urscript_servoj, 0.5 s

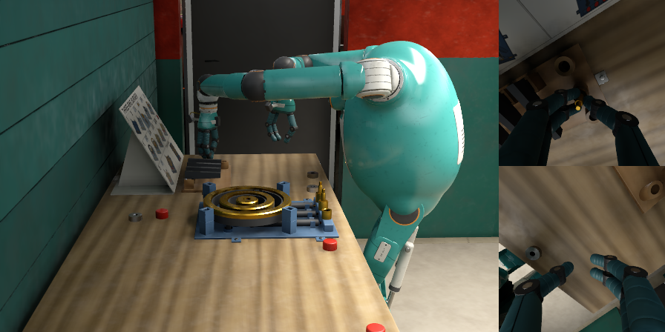R joints 89 22 -66 104 82 -99 118, 344 58 115, 3 -2 -100, 94 -34 4, 24, tips 0 -21 146, 12 20 146, -12 19 147. L joints 88 37 -77 63 -91 83 -56, 575 131 57, 0 0 -100, -18 -98 0, 1, tips 0 10 145, 12 -10 147, -12 -7 146. Torso joints 481. Base. Camera -237 2076 628, 31 -91 -28, -95 -32 0
servoj([1.5546, 0.3794, -1.1492, 1.8160, 1.4311, -1.7334, 2.0664]) # right
rq_move(207) # right
set_thumb([0.000, -0.021, 0.146]) # right
set_index([0.012, 0.020, 0.146]) # right
set_middle([-0.012, 0.019, 0.147]) # right
servoj([1.5424, 0.6445, -1.3356, 1.1066, -1.5818, 1.4475, -0.9805]) # left
rq_move(252) # left
set_thumb([0.000, 0.010, 0.145]) # left
set_index([0.012, -0.010, 0.147]) # left
set_middle([-0.012, -0.007, 0.146]) # left
set_torso([0.481])
set_base([0.000, 0.000, 0.0000])

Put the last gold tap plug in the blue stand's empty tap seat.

rq_move(206) # right
set_thumb([0.000, -0.020, 0.146]) # right
set_index([0.012, 0.020, 0.147]) # right
set_middle([-0.012, 0.020, 0.147]) # right
servoj([1.6354, 0.6840, -1.2981, 1.1247, -1.5280, 1.5524, -0.9771]) # left
rq_move(255) # left
set_thumb([0.000, 0.007, 0.144]) # left
set_index([0.012, -0.005, 0.145]) # left
set_middle([-0.012, -0.006, 0.146]) # left
